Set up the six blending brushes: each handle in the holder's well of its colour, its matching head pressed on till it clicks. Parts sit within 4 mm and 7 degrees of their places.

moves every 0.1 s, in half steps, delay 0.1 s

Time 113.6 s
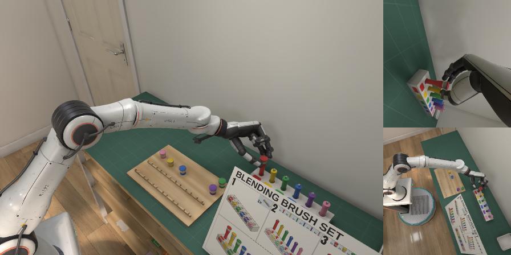C538 R559683435559560446567499574032t521540676i534593678m509593678r486559585l468557577e426597384

Rr500500503l501500502
Rl501500502
R498496499t500497501i499503500m500503500r500500503l501500502
R491486504t500493501i499506500m500507500r500499502l501500502
R481476511m500506500r500499502l500500502
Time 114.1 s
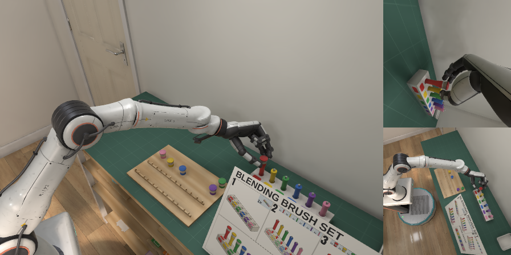C538 R558682435559560446567499574036t521538677i534595678m509595678r486558592l470556582e426597384

R465470520i500504500
R449472525499498502500l500499502
R427484528499496502500
R409498528499496502500
R403508527499496502500
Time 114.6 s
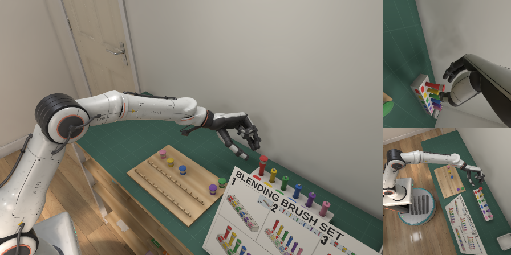C538 R545677442560560448566500575046t521533677i533600678m509600678r486557594l469555585e419592384

R400512523499496502500
R404514520498496504500
R399516522500494504500
R401514521500494504500
R402514520500496504500
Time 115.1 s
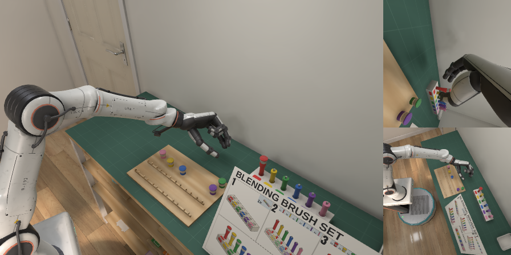C538 R518681449563561452561501579046t521533677i533600678m509600678r486557594l469555585e406584382

R401516521500496504500
R402516520501496503500
R401516519501496503500
R399516518501496503500
R402516520501494503500
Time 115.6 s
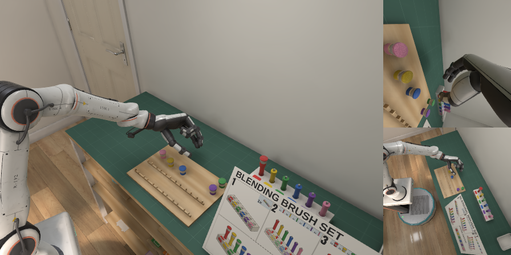C538 R491685455564562455557501582046t521533677i533600678m509600678r486557594l469555585e395580380

R404518520501494503500
R409516519501494503500
R421516513501494503500
R437518508500494504500
R453522505499496502500
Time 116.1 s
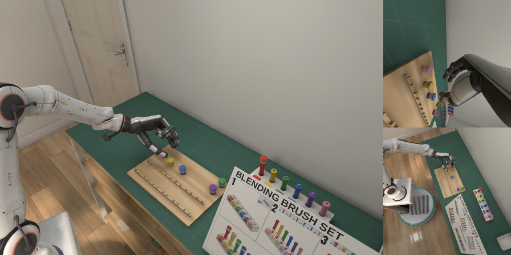C538 R467690460567563460551500586046t521533677i533600678m509600678r486557594l469555585e387578380

R479524498499498502500
R498524495
R505512494501500503500
hold
hold
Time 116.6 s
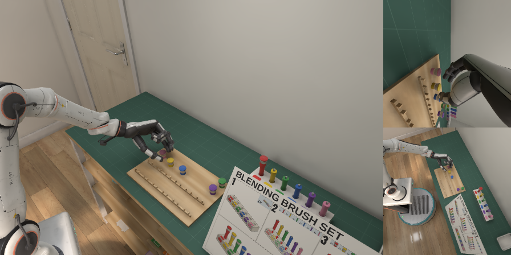C538 R463695460566564461550501587046t521533677i533600678m509600678r486557594l469555585e386579382

hold
R509512496
R516524490
R520532488
R518532487t501502500i500498500m500498500
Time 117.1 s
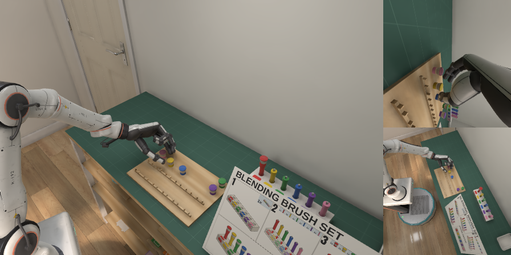C538 R465698459566564461550501587046t521533677i533600678m509600678r486557594l469555585e387580383

R514526489501500498500
R508518493
R505508496
hold
hold
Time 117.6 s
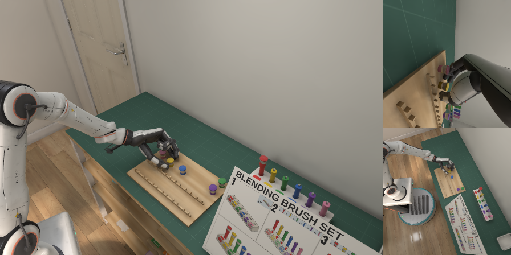C538 R468704458567564461550501587042t522535677i533598678m509598678r486557594l469555585e389582386

Rt500504500i501497500m500497500
Rt500510500i500491500m500492500
Rt500513500i500487500m500488500
Rt500512499i500486499m500488500
Rt500504499i500497499m500498500l501500499
Rt501513496i499496498m500495497r500501497l501501497
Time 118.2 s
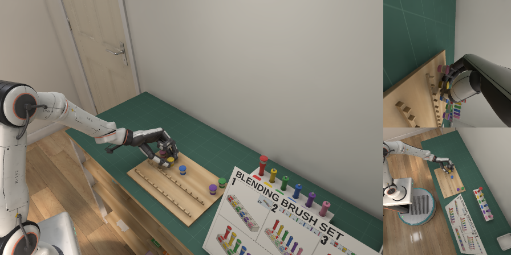C538 R468704458567564462550500587023t522545678i533588679m509589679r486557594l469555585e389582386

Rt502523491i498492496m499491494r500500496l501501496
Rt502526491i498489496m499488494r500500496
Rt501517494i499492497m499491496r500500496l501501496
Rt500514496r500500496
Rr500500496l501501497
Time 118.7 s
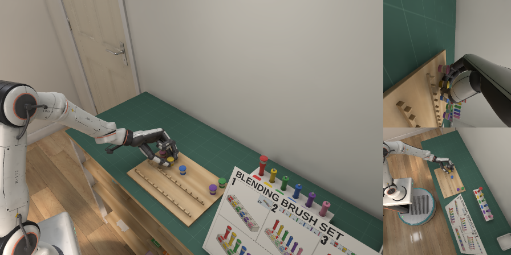C538 R468704458567564461550501587020t522548676i533589677m508589677r486557588l470557580e389582386

Ri499493498r499501496l500500497
hold
R499496497m500492497r500501496l500501497
R499482497
R502466496t500515495r500501497l500501497
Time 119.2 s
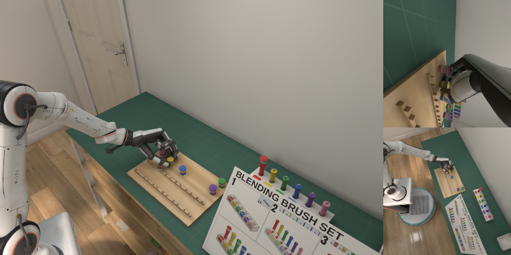C538 R468704458567564461550501587020t522547676i533588677m508589677r486558584l470557576e389582386

R514452494502502501500
R532446490502504501500r499502498l500501498
R558448478499508502500
R581454470499510502500t500518494i499492498m500490496r499502499
R592460466500512500500t500521493i499491497m500489495
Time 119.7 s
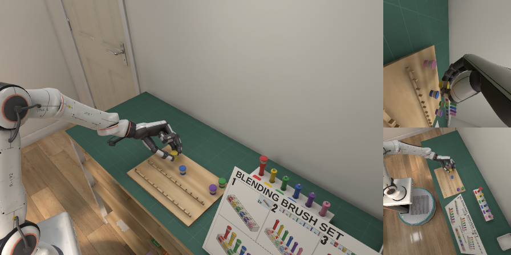C538 R475692456565564460552501585020t522547676i533588677m508589677r486560580l469559572e389578379

R593464464500510500500t501523492i499489497m500488495
R593466464500508500500r500501499
R595466463501508498500
R592468466501508498500
R592468466501506498500
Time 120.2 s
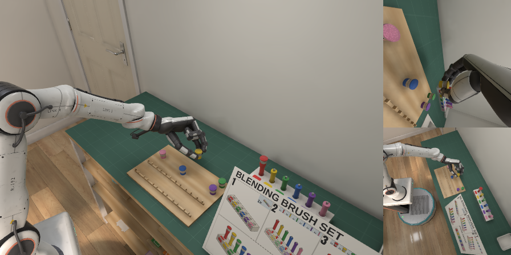C538 R501683446560565453560502580020t522547676i534588677m509589677r486561579l469559572e397579376

R593466464502506496500
R593466464502506496500
R593468464502506496500
R593470463502506496500
R593474464502506496500
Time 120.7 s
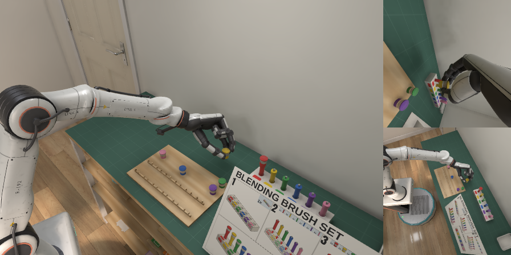C538 R529674436557565449566501575020t522547676i534588677m509589677r486561579l469559572e408582376

R595480468502506496500
R597490473502506496500
R599498474502506496500
R588506478504504497500
R575510480504502497500
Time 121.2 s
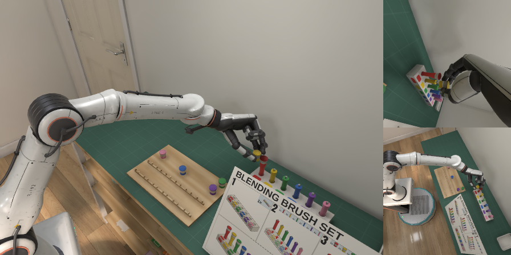C538 R553671429554565446571500571020t522547676i534588677m509589677r486561579l469559572e420590378

R555518485502502496500
R538526488
R519526494502500496500
R505520498
R497510501
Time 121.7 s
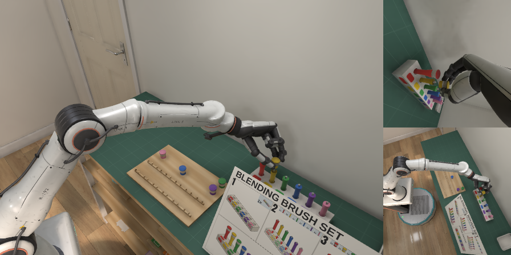C538 R567677425553566446573498569020t522547676i534588677m509589677r486561579l469559572e429598380

Rt500516495i499493498m499490496
Rt500515496i499494498m499491496
hold
hold
hold
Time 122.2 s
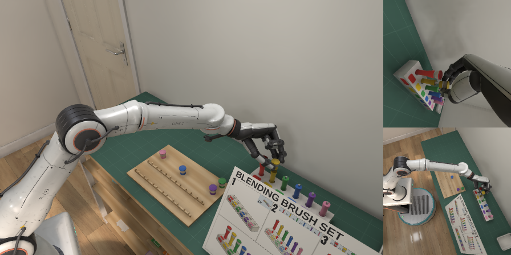C538 R567678425554565447572497569020t521547676i534588677m508589677r486561579l469559572e429598380

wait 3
R498500499
R500504500504500497500
R500508500
R501508498
R501508498
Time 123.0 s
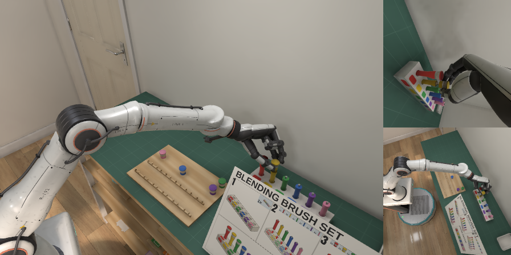C538 R567679425554566448572495569020t521546676i534587677m508589677r486561579l469559572e430598380

R498508499
R498504499
R498500499
hold
hold
R499506497501500498500
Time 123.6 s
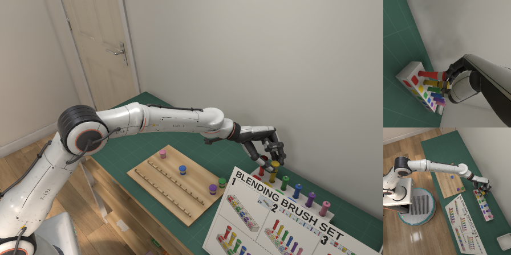C538 R567681425554566448572495569020t521546676i533587677m508589677r486561579l469559572e430599380

R499514497
R500518496t502517495
R500518496t503520494i499493498m500489496
R500516496t504523492i499492497m500488495
Rt504524492i498491498m500487495
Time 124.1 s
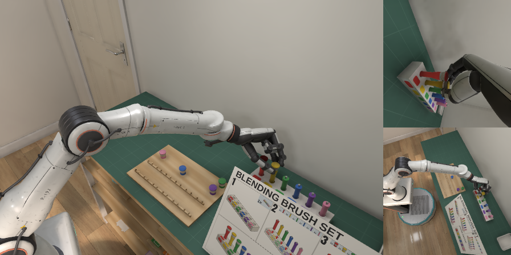C538 R568683425555565448572494569020t520547676i533587677m508589677r486561579l469559572e431599381

R497504496
R495496497t505523492
R496494498
hold
Rt502516495i499493497m500490496
